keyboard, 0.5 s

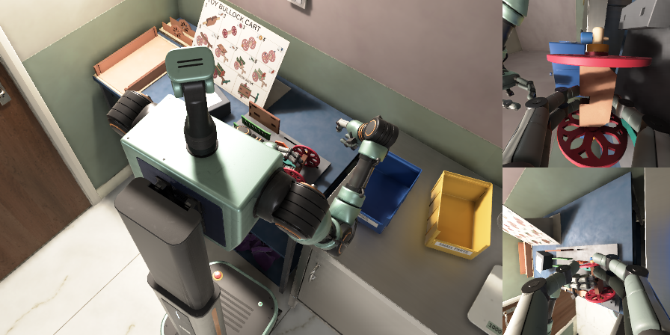R 307 1108 876, -24 77 59, 62 59 -52, 19, tips 0 -18 145, 12 17 147, -12 18 147. L 171 1281 871, 88 6 -48, -4 100 5, 42, tips 0 44 145, 12 -15 146, -12 -15 146. Base. Camera 1367, 0 83 56, 100 0 0

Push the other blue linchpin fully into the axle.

R> x1 L> z29 thumb 0 44 1 index 0 -26 5 middle 0 -26 5
